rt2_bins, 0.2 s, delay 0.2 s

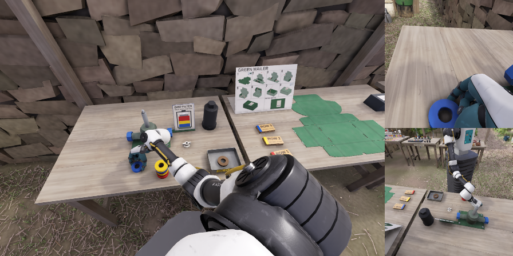R 527 -143 15, -18 43 -88, 92 38 0, 33, tips 15 13 124, 15 79 126, 6 43 71, -10 40 63, -21 39 57. Head -45 47. Camera 50 -60 737, 47 -48 -74, -71 -70 0

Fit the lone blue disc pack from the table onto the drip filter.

0 130 122 156 128 128 120 207 128 128 128 128 128 128 128 128 127 128 128 127 128 128 127 128 128
